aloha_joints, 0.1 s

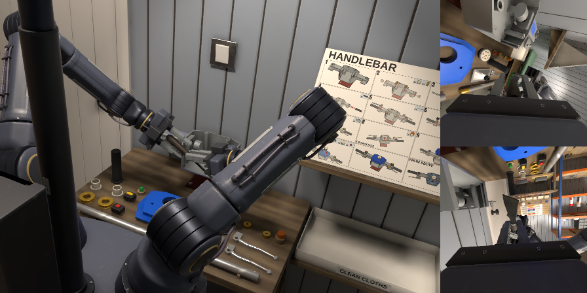R joints 20 45 16 108 64 52 35, 464 -20 215, 10 97 -22, -99 11 2, 14. L joints 8 37 10 108 58 41 -27, 479 18 219, 16 -86 -49, 29 -43 85, 36. Torso joints 560. Base. Camera -473 -458 850, 81 31 -50, 40 -91 9
[0.137, 0.639, 0.174, 1.885, 1.011, 0.716, -0.473, 0.33, 0.348, 0.787, 0.288, 1.885, 1.122, 0.915, 0.617, 0.13, 0.560, 0.000, 0.000, 0.000]

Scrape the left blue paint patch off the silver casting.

[0.142, 0.645, 0.177, 1.879, 1.002, 0.730, -0.483, 0.33, 0.348, 0.787, 0.288, 1.885, 1.123, 0.916, 0.616, 0.00, 0.560, 0.000, 0.000, 0.000]
